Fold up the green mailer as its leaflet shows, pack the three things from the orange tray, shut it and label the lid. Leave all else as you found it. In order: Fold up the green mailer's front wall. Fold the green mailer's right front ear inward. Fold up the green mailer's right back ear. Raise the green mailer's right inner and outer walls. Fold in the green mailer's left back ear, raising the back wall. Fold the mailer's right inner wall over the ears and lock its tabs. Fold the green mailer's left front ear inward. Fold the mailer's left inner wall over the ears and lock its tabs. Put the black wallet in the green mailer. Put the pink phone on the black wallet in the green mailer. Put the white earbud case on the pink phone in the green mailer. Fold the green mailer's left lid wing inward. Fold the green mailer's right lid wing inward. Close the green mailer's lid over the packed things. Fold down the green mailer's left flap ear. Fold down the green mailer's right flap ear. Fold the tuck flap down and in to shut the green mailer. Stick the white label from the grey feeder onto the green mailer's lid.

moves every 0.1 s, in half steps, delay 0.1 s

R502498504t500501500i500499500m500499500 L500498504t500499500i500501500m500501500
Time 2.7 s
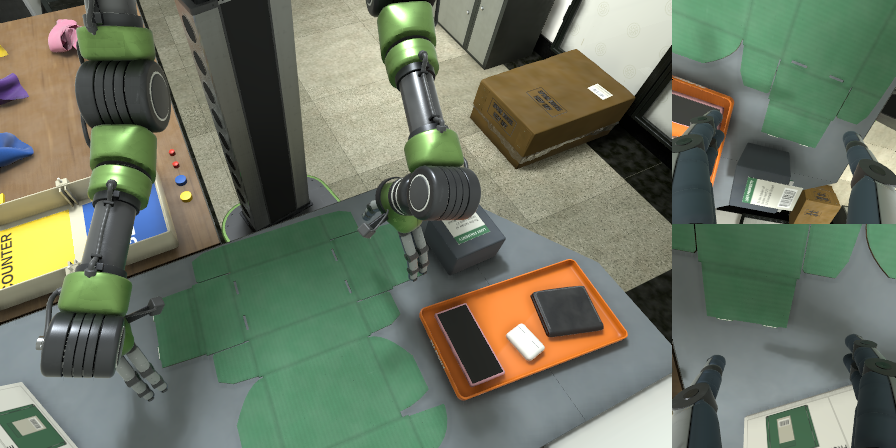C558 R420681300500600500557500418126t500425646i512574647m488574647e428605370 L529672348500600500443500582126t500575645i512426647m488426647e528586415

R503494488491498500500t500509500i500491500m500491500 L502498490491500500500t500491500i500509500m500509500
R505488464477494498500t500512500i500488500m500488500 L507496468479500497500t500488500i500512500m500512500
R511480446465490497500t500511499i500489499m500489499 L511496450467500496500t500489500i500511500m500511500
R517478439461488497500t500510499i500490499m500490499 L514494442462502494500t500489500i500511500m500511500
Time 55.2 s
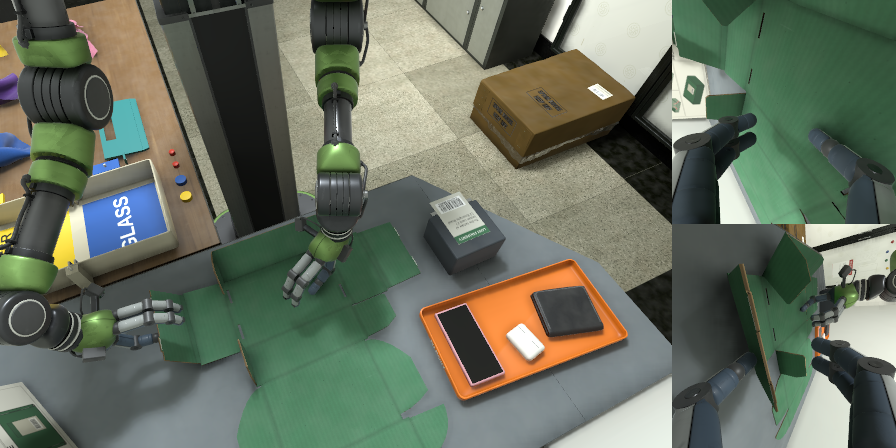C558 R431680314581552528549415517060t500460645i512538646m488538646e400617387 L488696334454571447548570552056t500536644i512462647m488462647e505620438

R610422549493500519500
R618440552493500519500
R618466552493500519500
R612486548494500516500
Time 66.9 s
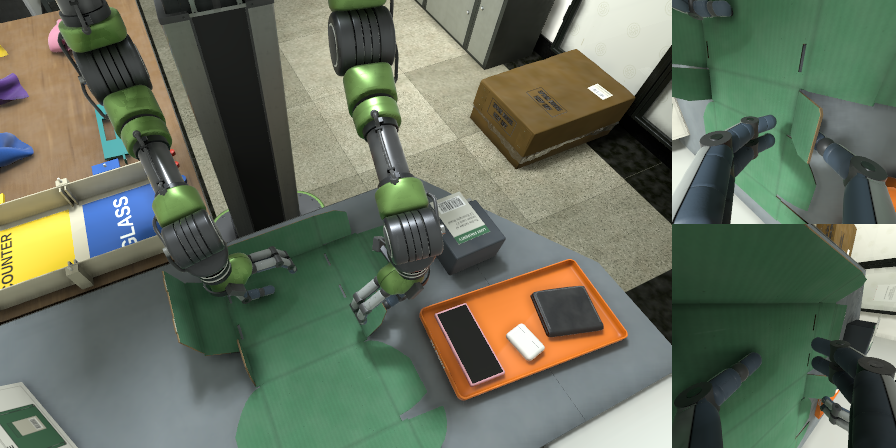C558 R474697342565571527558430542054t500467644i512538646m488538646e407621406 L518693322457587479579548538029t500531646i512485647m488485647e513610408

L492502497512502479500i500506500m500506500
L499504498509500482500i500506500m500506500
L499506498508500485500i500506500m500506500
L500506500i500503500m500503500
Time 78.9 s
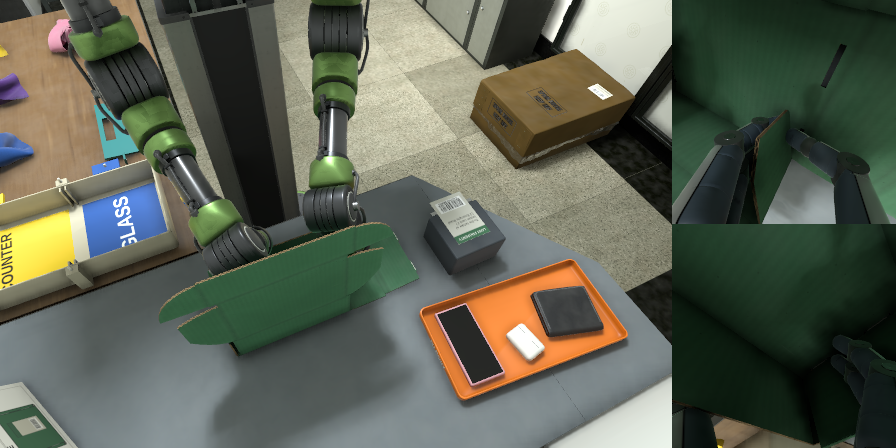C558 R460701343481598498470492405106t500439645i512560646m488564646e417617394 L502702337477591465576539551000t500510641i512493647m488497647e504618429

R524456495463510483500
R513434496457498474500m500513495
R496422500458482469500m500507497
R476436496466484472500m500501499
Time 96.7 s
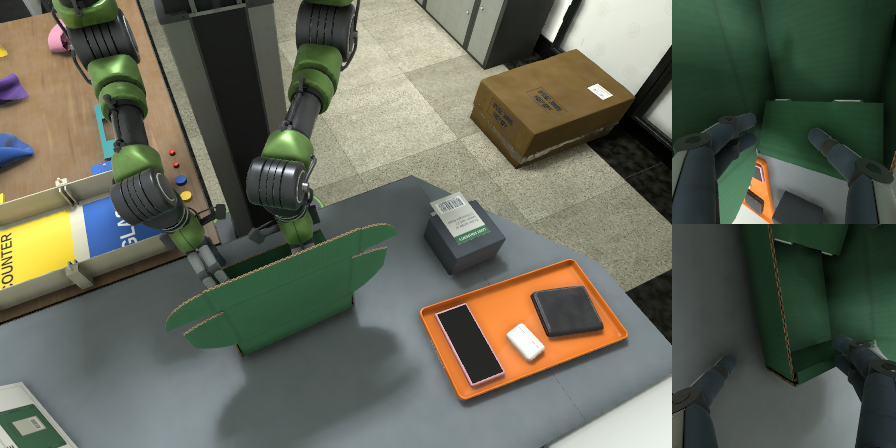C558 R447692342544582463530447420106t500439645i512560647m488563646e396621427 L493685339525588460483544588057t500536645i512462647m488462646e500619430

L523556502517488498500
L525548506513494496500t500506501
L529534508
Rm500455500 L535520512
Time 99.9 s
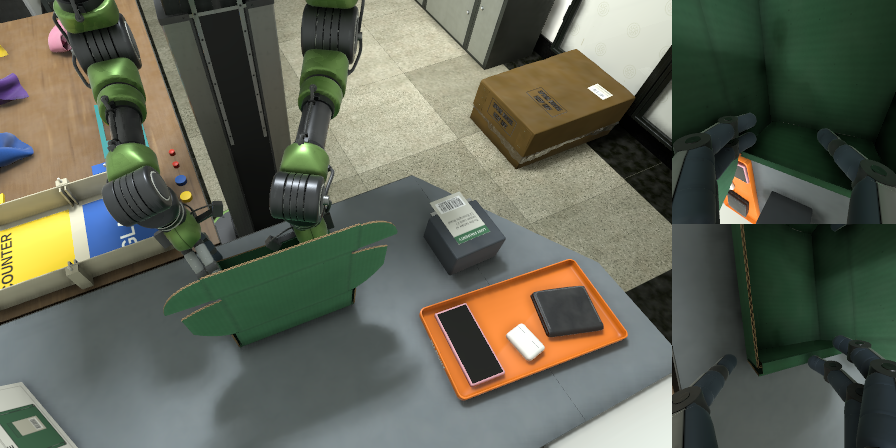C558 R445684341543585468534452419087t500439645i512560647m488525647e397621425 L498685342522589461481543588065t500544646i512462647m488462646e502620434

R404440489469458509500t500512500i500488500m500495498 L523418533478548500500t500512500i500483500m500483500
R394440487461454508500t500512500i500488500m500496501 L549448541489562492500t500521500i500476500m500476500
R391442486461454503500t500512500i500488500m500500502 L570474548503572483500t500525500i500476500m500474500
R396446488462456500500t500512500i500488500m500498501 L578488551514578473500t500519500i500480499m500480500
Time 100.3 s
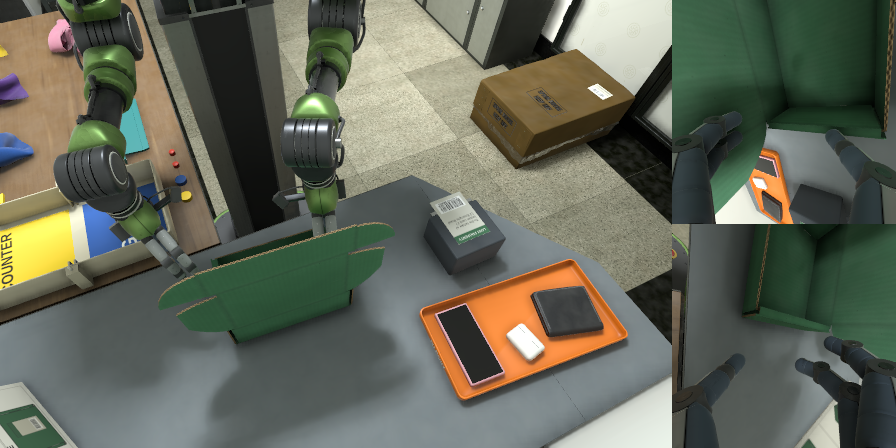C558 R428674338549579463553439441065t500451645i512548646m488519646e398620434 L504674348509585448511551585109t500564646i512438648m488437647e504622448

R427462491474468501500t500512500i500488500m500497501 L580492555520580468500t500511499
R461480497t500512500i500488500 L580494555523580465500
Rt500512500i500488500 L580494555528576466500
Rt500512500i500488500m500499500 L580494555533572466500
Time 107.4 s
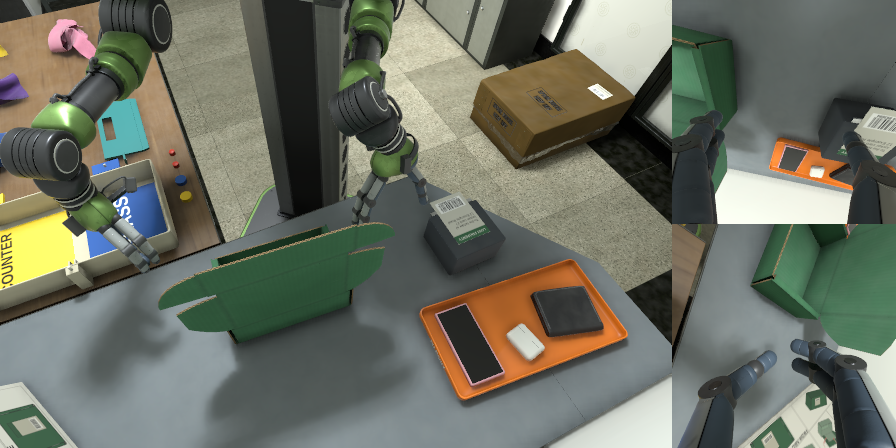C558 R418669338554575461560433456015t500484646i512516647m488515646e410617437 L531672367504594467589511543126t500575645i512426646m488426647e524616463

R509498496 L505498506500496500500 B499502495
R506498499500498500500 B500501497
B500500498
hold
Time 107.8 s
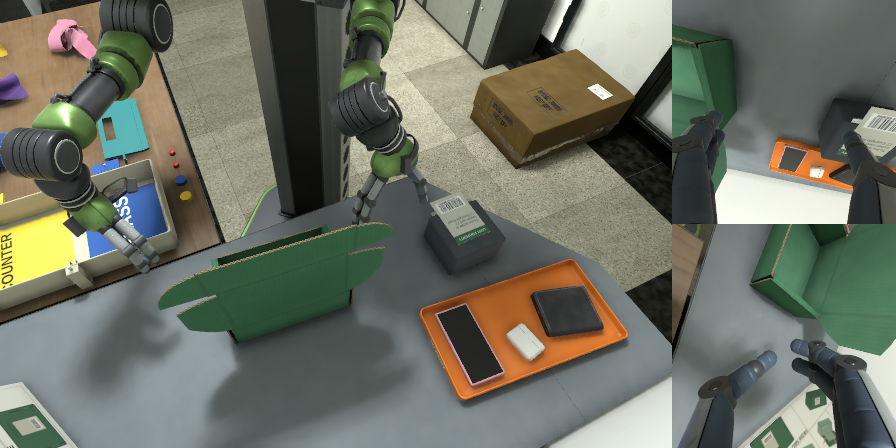C558 R419669337554575461560434456015t500484646i512516647m488515646e411617437 L531672367504594467589511544126t500575645i512426646m488426647e524616463

hold
hold
R501498502
hold
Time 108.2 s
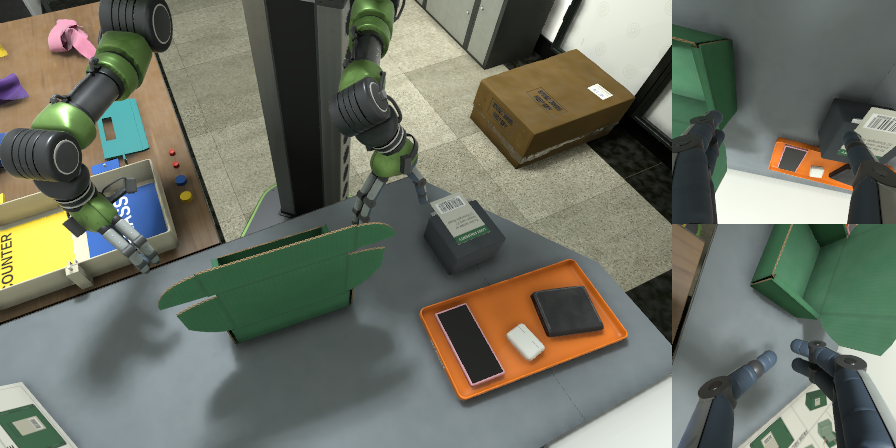C558 R419669337554575461561434456015t500484646i512516647m488515646e411617437 L531672367504594467589511544126t500575645i512426646m488426647e524616463

hold
L534500475509510500500
L572502447518522500500
L599504425526530499500
L610504420528530498500
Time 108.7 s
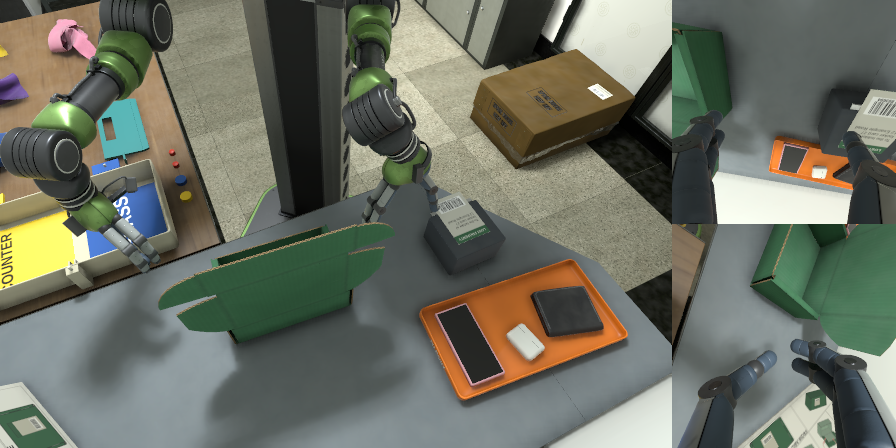C558 R419669338554575461561433456015t500484646i512516647m488515646e411617437 L538672361502596473592509538126t500575645i512426646m488426647e521618459

L617506421527528496500
L625508424523526493500
L636512428517522494500
L649514430511518495500
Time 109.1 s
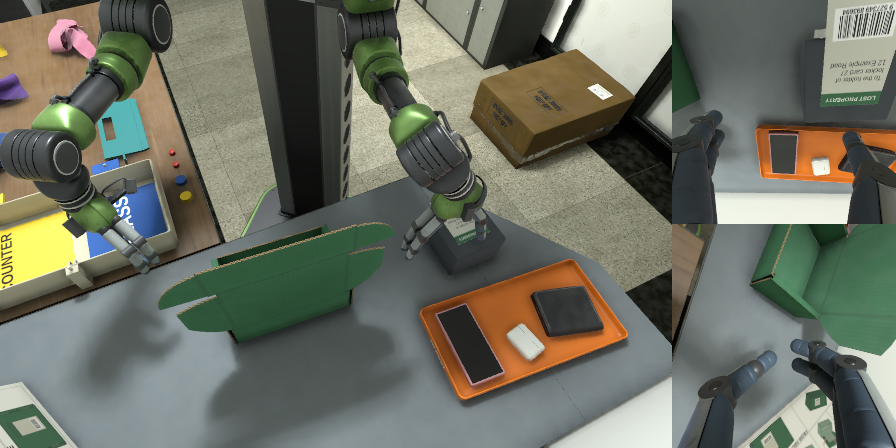C558 R419669337554575461561434456015t500484646i512516647m488515646e411617437 L560674346500599489598502521126t500575645i512426646m488426647e520622432

L660518431505512496500
L668520434500508496500
L667524437498506496500
L658526441496506497500
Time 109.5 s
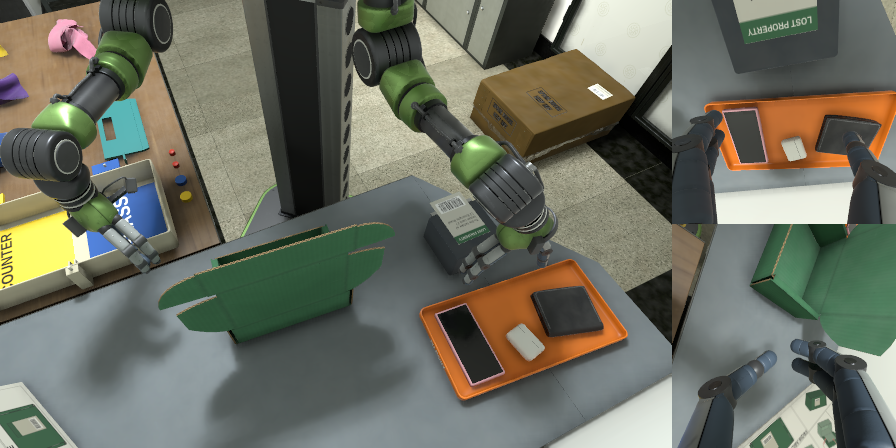C558 R419669337554575461561434456015t500484646i512516647m488515646e411617437 L588678335501600491599501515126t500575645i512426646m488426647e530619413

L641530447
L623534456
L606536462
L589536468
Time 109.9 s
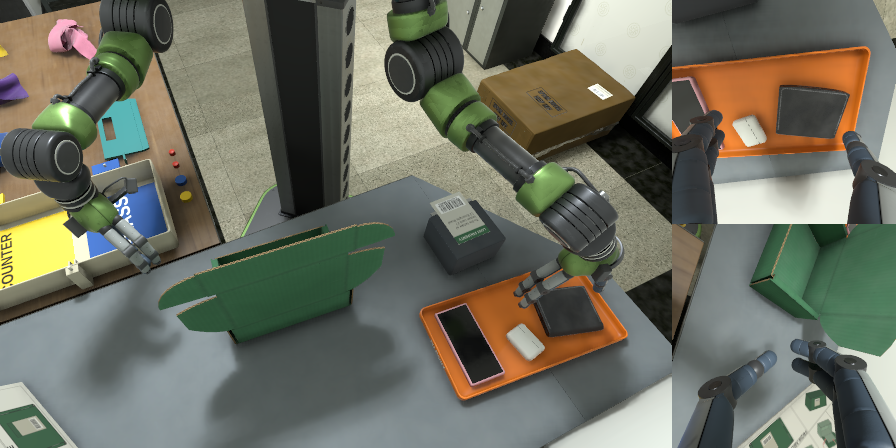C558 R419669337554575461561434456015t500484646i512516647m488515646e411617437 L611684326501600490599501513126t500575645i512426646m488426647e543613399

L557526479
L526514490
L506502499
hold
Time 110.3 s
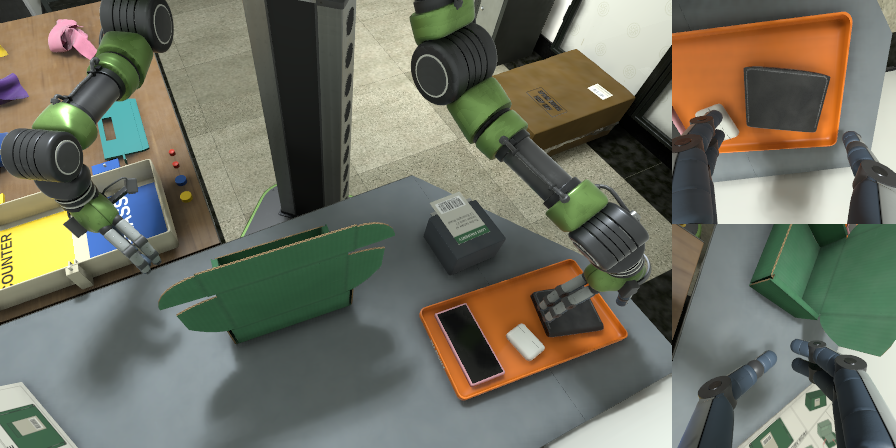C558 R419669337554575461561434456015t500484646i512516647m488515646e411617437 L619688323501599490599500513126t500575645i512426646m488426647e550608393

hold
hold
hold
L496498502
hold
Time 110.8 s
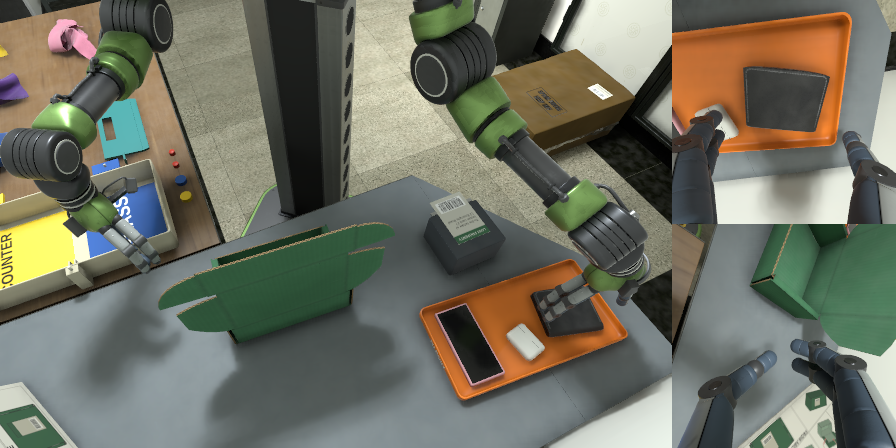C558 R419669337554575461561434456015t500484646i512516647m488515646e411617437 L619688323501599490599500514126t500575645i512426646m488426647e550608393

hold
hold
hold
L495524503503500501500t500498501i500501501m500501500
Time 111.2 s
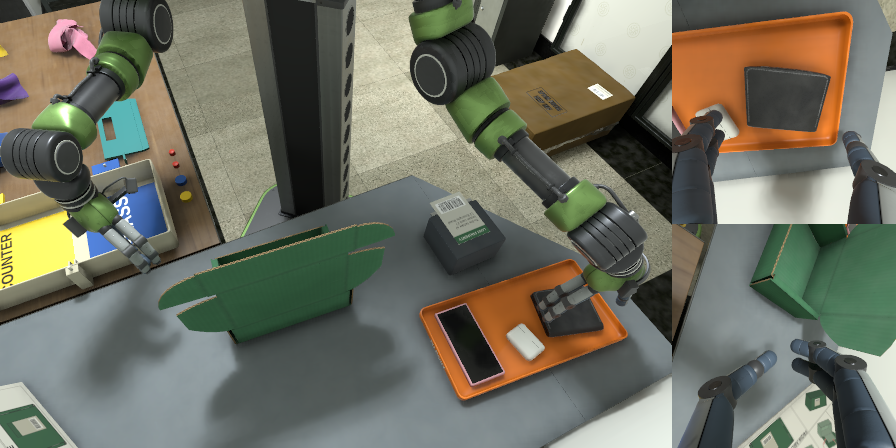C558 R419669337554575461561434456015t500484646i512516647m488515646e411617437 L618688323502599490599500514126t500575645i512426646m488426647e549608393

L492550502t500493503i500506502m500505502
L491562500503500501500t500496500i500504500m500503500
L496554500t500496501i500503501m500503501
L496544502t500489502i500507502m500508502
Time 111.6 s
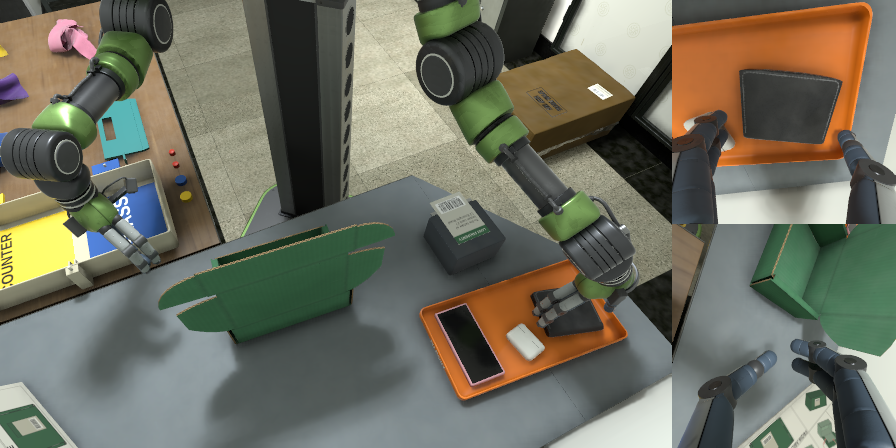C558 R419669337554575461561434456015t500484646i512516647m488515646e411617437 L617697323501600491599500514122t500569647i512431647m488430648e552605389

L496536502t500501499i500499499m500498499
L497522504t500495501i500505501m500503501
L497510504t500488502i500510502m500509502
Lt500485502i500513502m500512502
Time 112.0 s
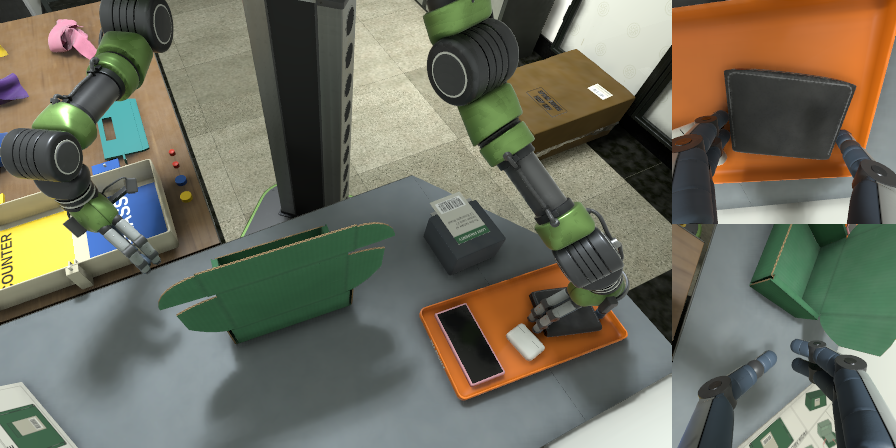C558 R419669337554575461561434456015t500484646i512516647m488515646e411617437 L617701323501600491599500513113t500564648i512433648m488435649e555602385

Lt500490502i500510502m500506501
Lt500499500i500504500m500501499
Lt500493501i500507501m500508501
Lt500486501i500513502m500514502
Lt500485501
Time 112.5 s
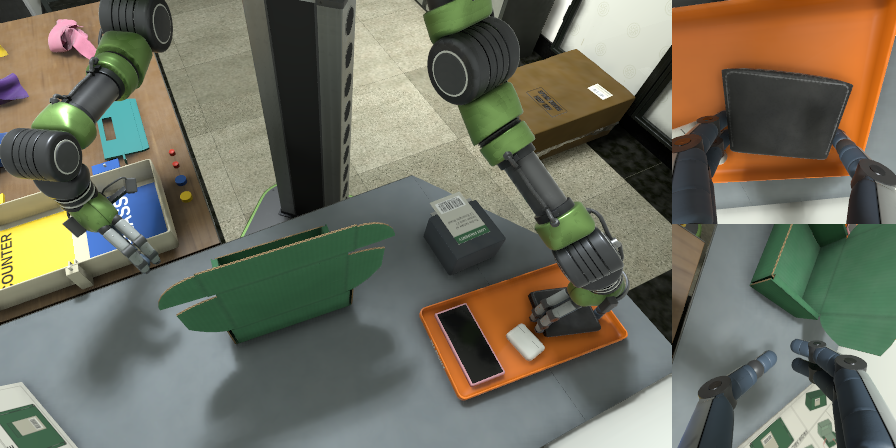C558 R419669337554575461561434456015t500484646i512516647m488515646e411617437 L617701323501600491599500514106t500560648i512436648m488437649e555602385

Lt500484501i500515502m500515502
Li500516502m500516502
Lt500485501
Lm500516501
hold
L498494505t500484500i500515501m500516501
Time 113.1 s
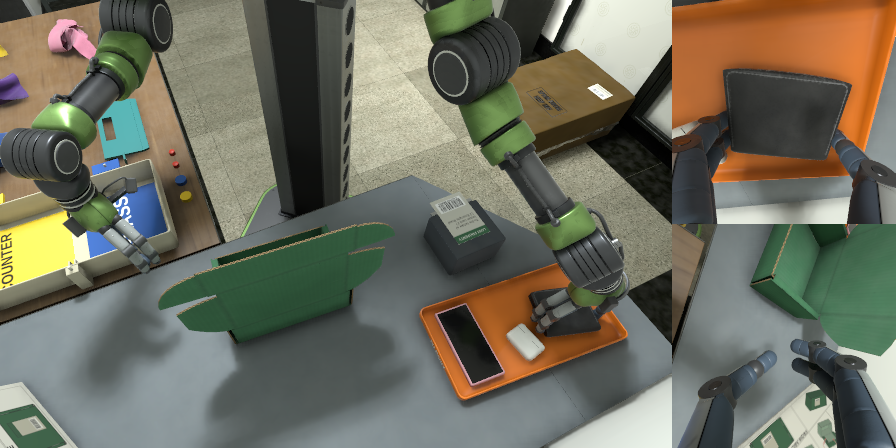C558 R419669337554575461561434456015t500484646i512516647m488515646e411617437 L617701323501600491599501514103t500558647i512438648m488438648e555602385

L500474504
L500444504
L499408503t500482501
L495408504
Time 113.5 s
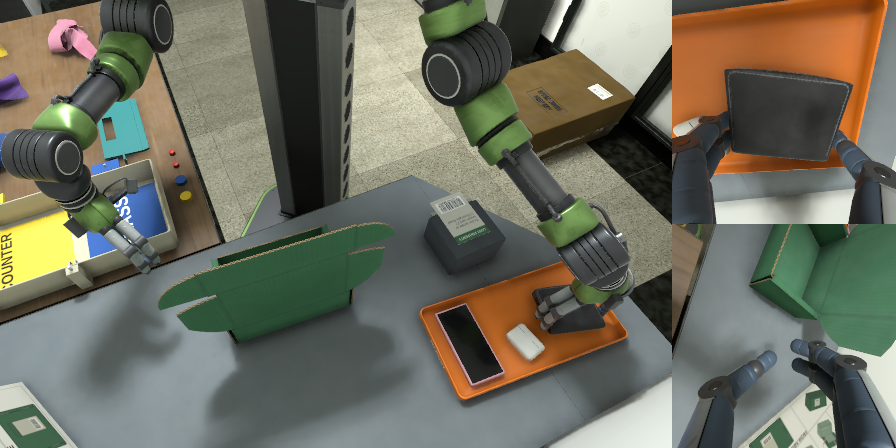C558 R419669337554575462561434456015t500484646i512516647m488515646e411617437 L618694323501600491599500514102t500558646i512440647m488439648e551606390

L495436504
hold
hold
hold
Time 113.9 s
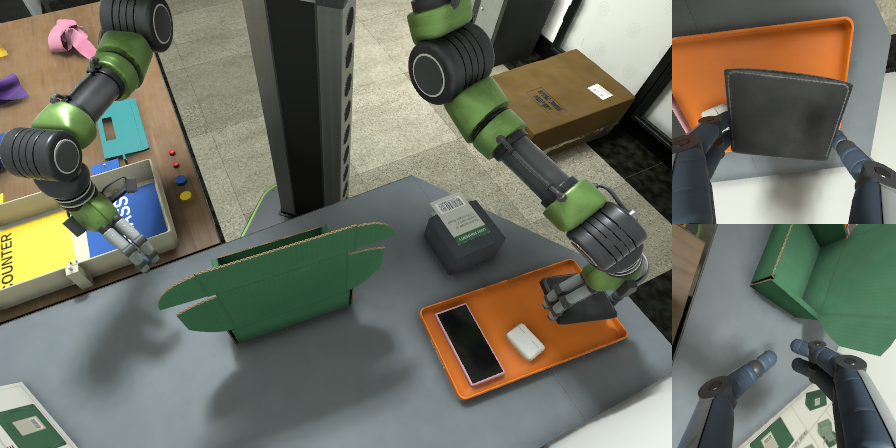C558 R419669337554575461561434456015t500484646i512516647m488515646e411617437 L617686323501600491599500514102t500558647i512439647m488439648e549608393

hold
hold
hold
L469480515500498500500
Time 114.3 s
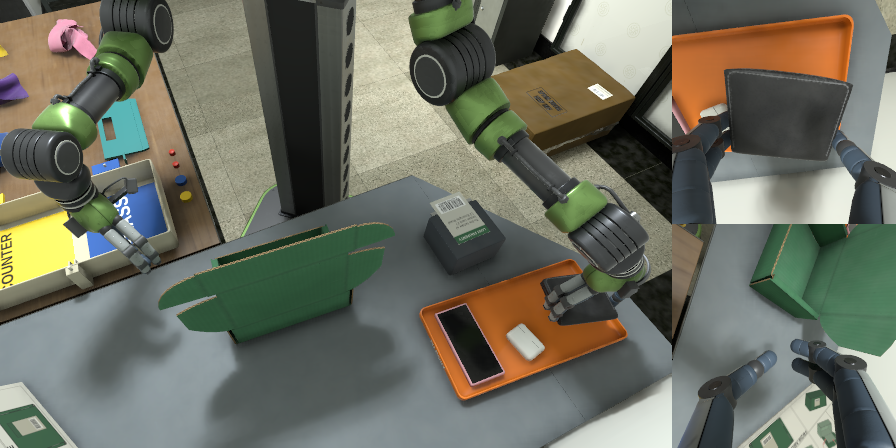C558 R419669337554575461561434456015t500484646i512516647m488515646e411617437 L617686323501600491599500514102t500558647i512439647m488439648e549608393

L441464524
L415456535500496500500
L406454539500496500500
L395462544500496500500
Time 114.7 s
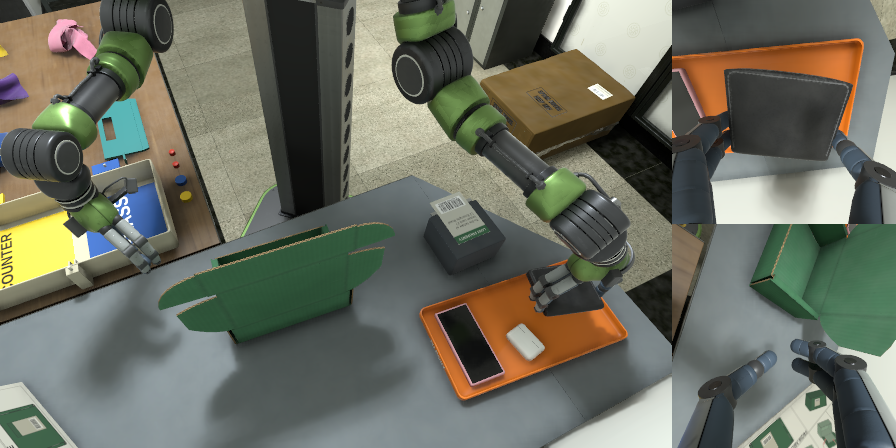C558 R419669337554575461561434456015t500484646i512516647m488515646e411617437 L606680327501600491599500515102t500558647i512439647m488439648e540615402

L389470547500496500500
L380478551501494502500
L376482551501494502500
L372484553501494502500
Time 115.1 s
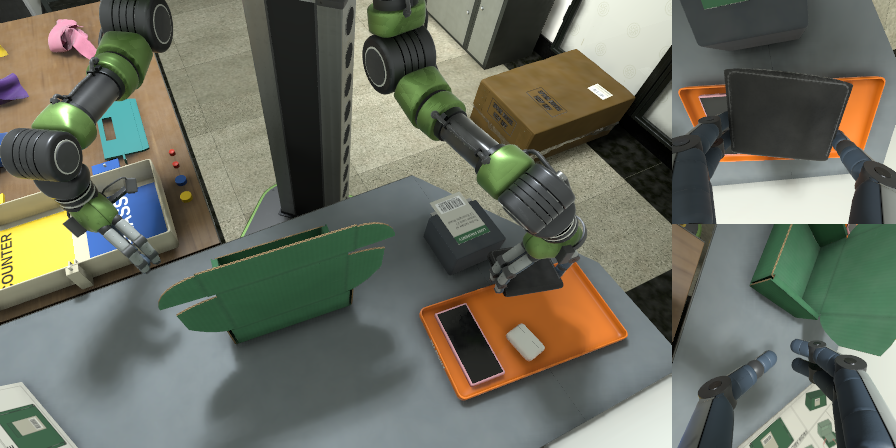C558 R419669337554575461561434456015t500484646i512516647m488515646e411617437 L586676335502600491598500519102t500558647i512439647m488439648e529620414

L370486554500494500500
L368486557500494500500
L364486564500494500500
L359486571499494503500
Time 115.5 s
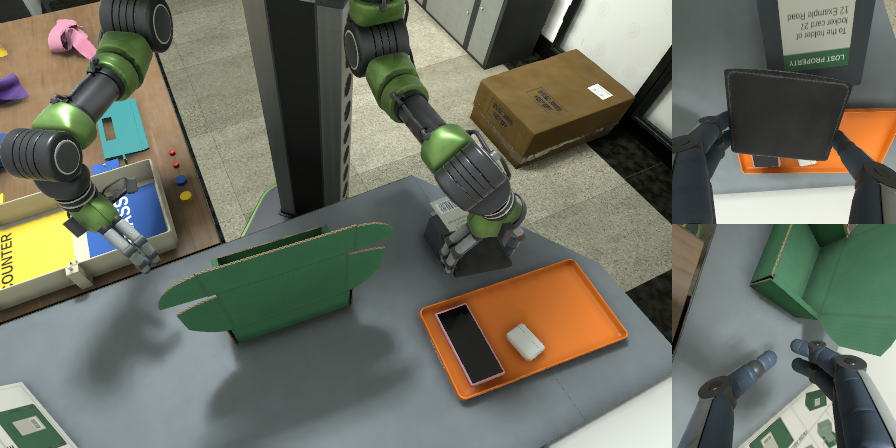C558 R419669337554575461561434456015t500484646i512516647m488515646e411617437 L564674344503600491598499522102t500558647i512439647m488439648e521622429

L353488578497494504500
L348488576495496503500
L346490568493498503500
L345494542487504506500
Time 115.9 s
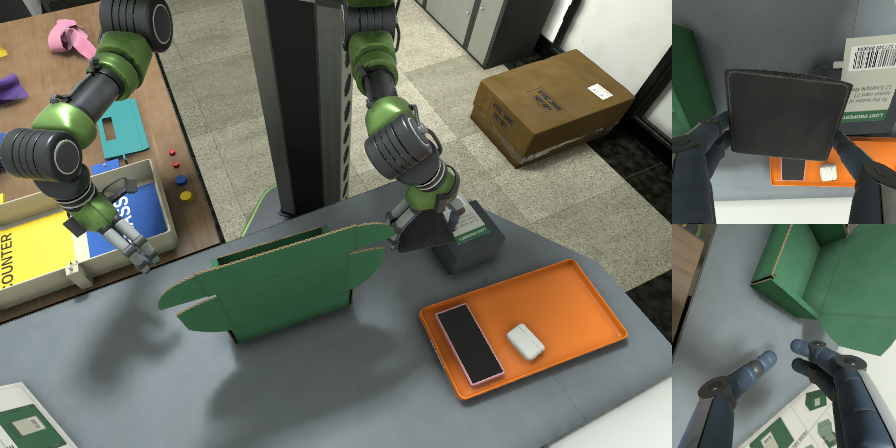C558 R419669337554575461561434456015t500484646i512516647m488515646e411617437 L538672357503599488597500525102t500558647i512439647m488439648e520621445

L345498510482508509500
L346502479478510510500
L346504457477510513500
L345508442480510514500
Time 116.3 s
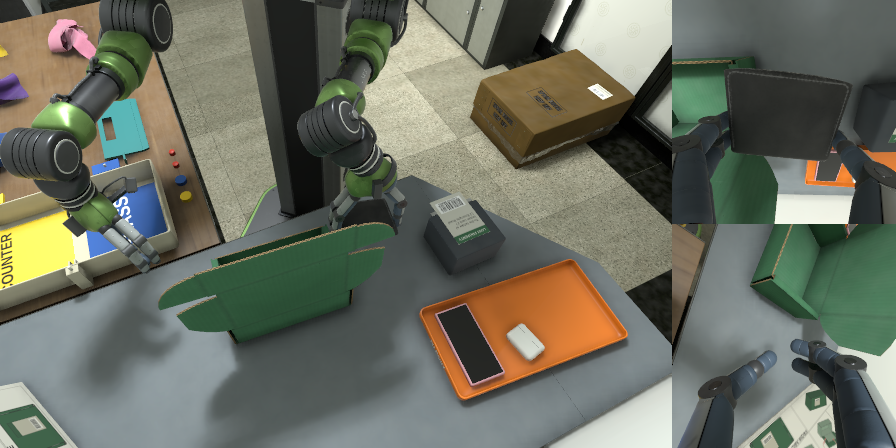C558 R419669337554575461561434456015t500484646i512516647m488515646e411617437 L512671356498597477598507520102t500558647i512439647m488439648e525620446

L346510434485508516500
L349516431490506516500i500512501m500516502
L360526432494504514500
L391548444503498507500
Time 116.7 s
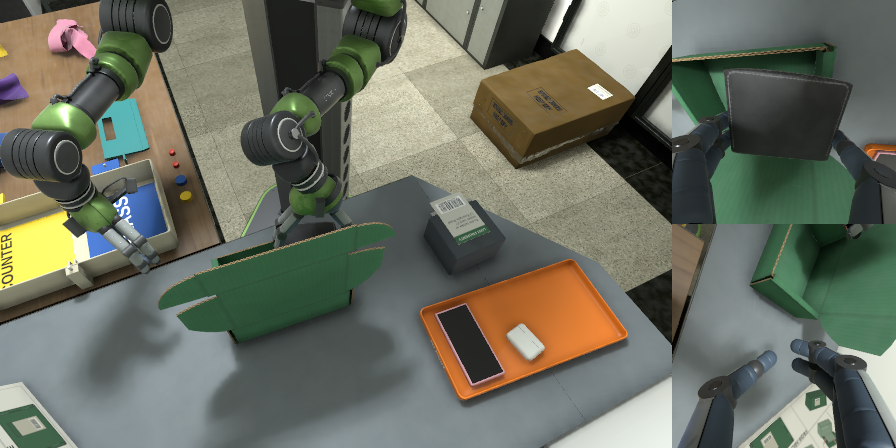C558 R419669337554575461561434456015t500484646i512516647m488515646e411617437 L487674344489595470598516515102t500558647i512439647m488439648e520622432

L425572459514490502500
L457584476522484494500
L479586488524482490500
L491582495524482486500
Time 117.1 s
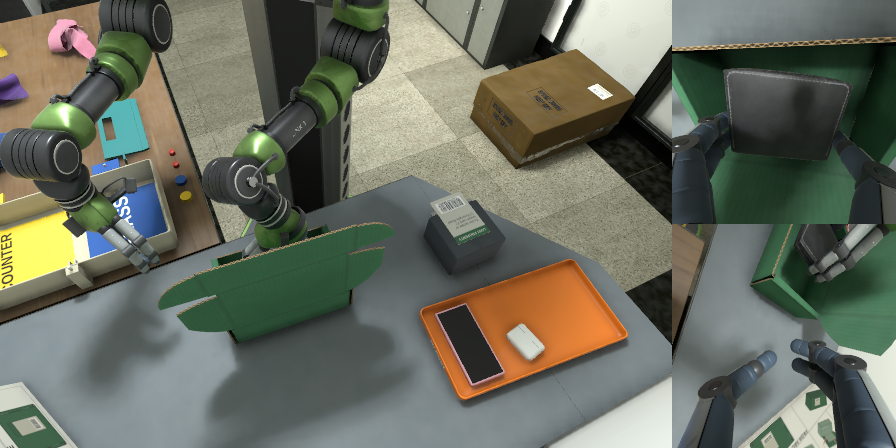C558 R419669337554575461561434456015t500484646i512516647m488515646e411617437 L476688338493598479596512524102t500558647i512439647m488439648e511620418

L496578497524484486500
L500558500519488489500
L501538502514492491500t500487501i500509501m500512501
L501524502t500496501i500503501m500504501
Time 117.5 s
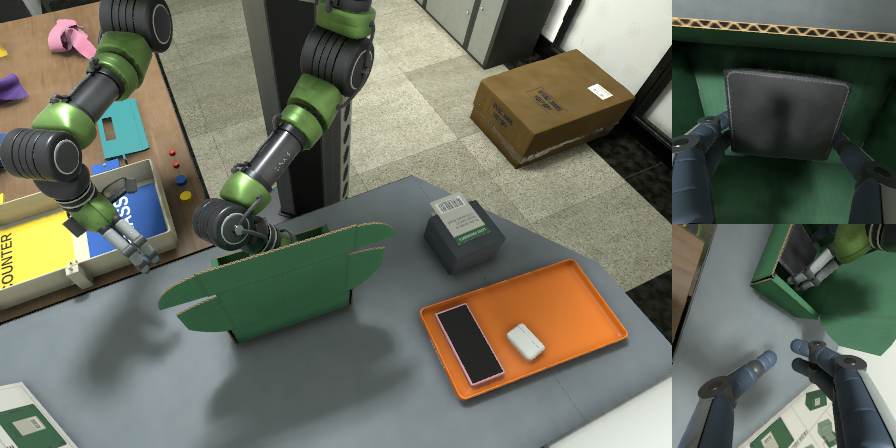C558 R419669337554575461561434456015t500484646i512516647m488515646e411617437 L476699338502600491595501532102t500558646i512439647m488439648e504617407

L501518502t500501500i500499500m500499500
Lt500502500i500498500m500498500
L501504502t500503500i500497500m500497500
hold
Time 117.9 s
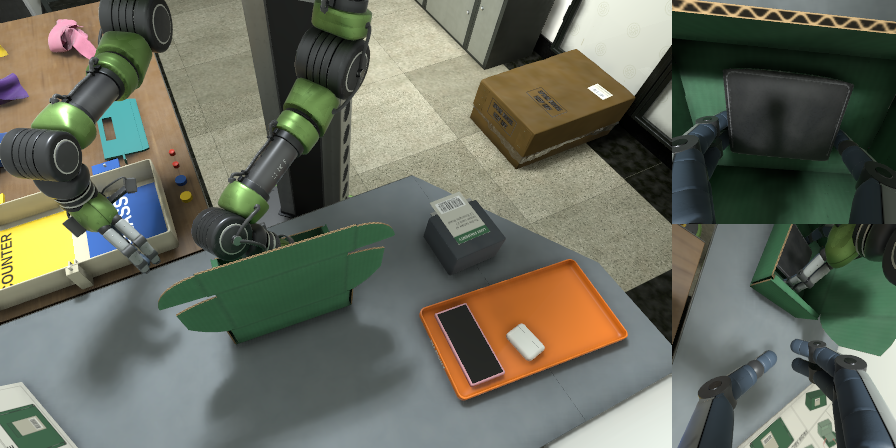C558 R419669337554575461561433456015t500484646i512516647m488515646e411617437 L476701338503600492594500533108t500562646i512436647m488436648e503616405

hold
Lm500502500
Lm500503500
hold
hold
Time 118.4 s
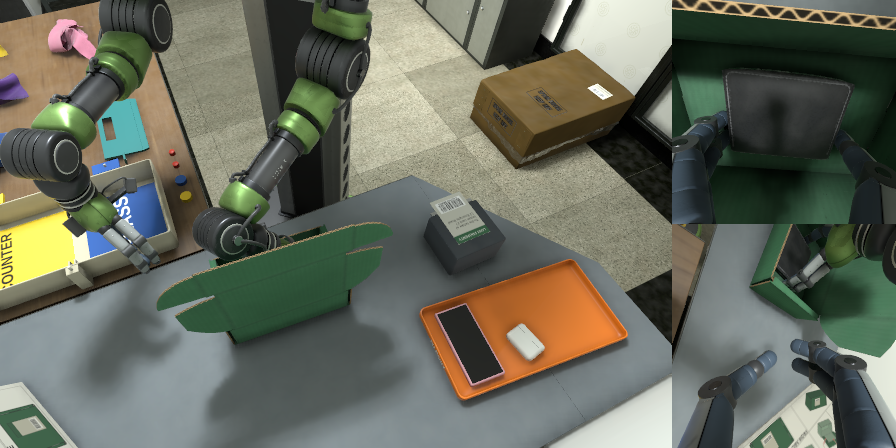C558 R419669337554575461560433456015t500484646i512516647m488515646e411617437 L476702338502600492594501533110t500563646i512434647m488437647e503616405

Li500500501
Lm500502501
L501480502493504503500
L502442504483512511500
L506402508473518518500i500501500
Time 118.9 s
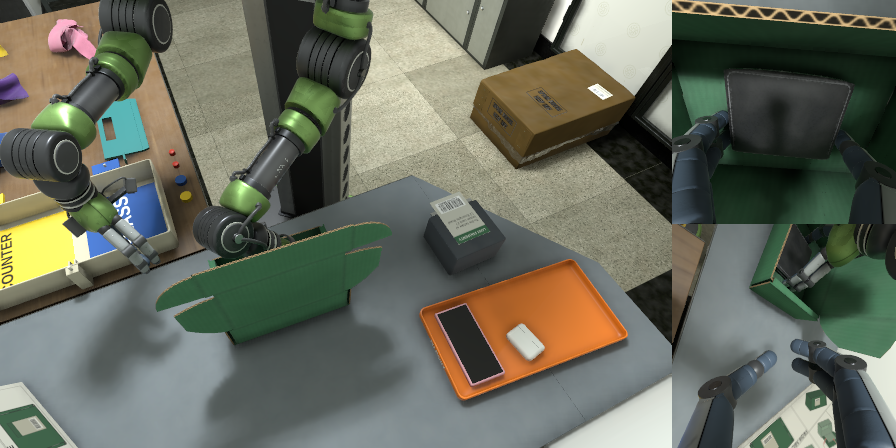C558 R418669337554575461560434456015t500484646i512516647m488515646e411617437 L476699338500599488595504531110t500563646i512434648m488437648e505618409

L519378520468522517500t500499501
L538376533471524514500t500502500i500502499m500496499
L574396547483520506500t500502499i500509499
L607426557496516497500t500503499i500509499
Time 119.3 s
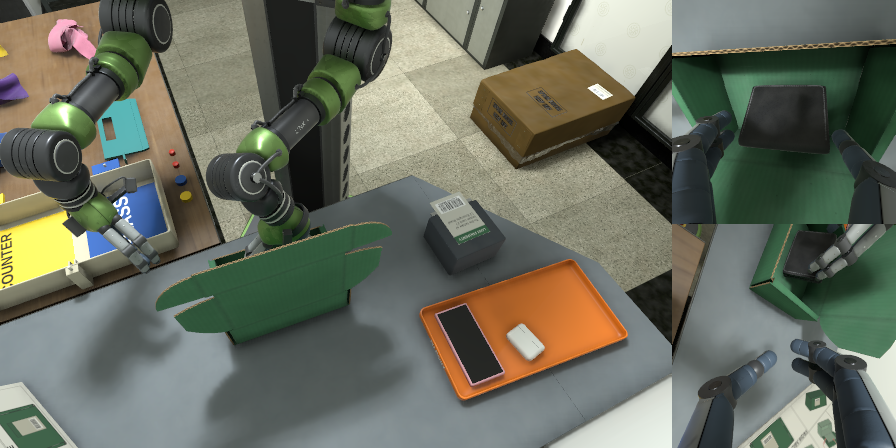C558 R419669338554575461560433456015t500484646i512516647m488515646e411617437 L481679342489596474597516517110t500564646i512438647m488435648e517622427

L635454563507510492500t500496500i500500501m500503500
L648470568514506487500t500485502i500504502m500512502
L653480568516498488500t500496499i500503499m500506499
L655486563519490489500t500499499i500501499m500507499
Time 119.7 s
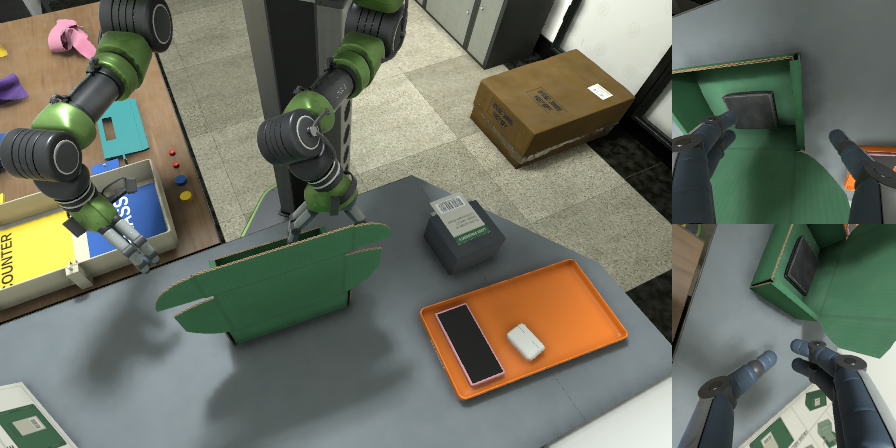C558 R419669337554575461560433456015t500484646i512516647m488515646e411617437 L505672353493598480599510513095t500556647i512444648m488442648e524621442

L656492547520484490500t500500498i500500498m500500498
L657498526520480490500t500500499i500499500m500498500
L657504493521478492500t500491501i500508501m500505501
L655508463520478495500t500499500i500501500m500502500
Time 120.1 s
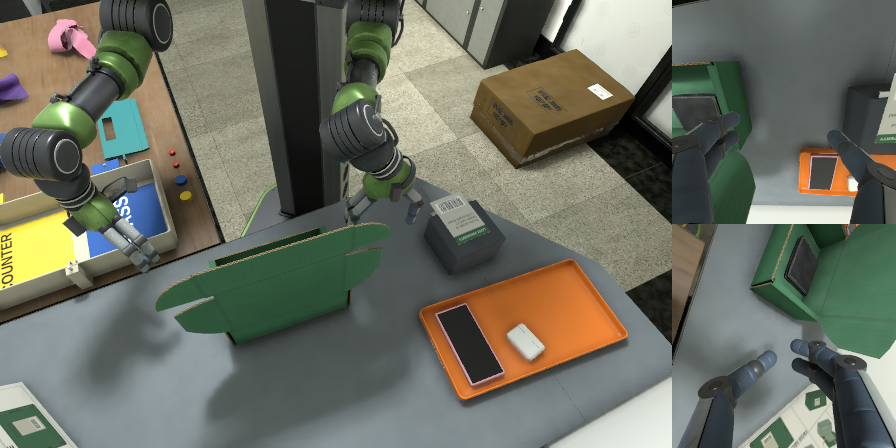C558 R419669337554575461560433456015t500484646i512516647m488515646e411617437 L532672358498600491597504524094t500556645i512445647m488443647e521621445

L649512430516482497500
L637516407513484498500
L613520385508488498500
L592524373505490497500
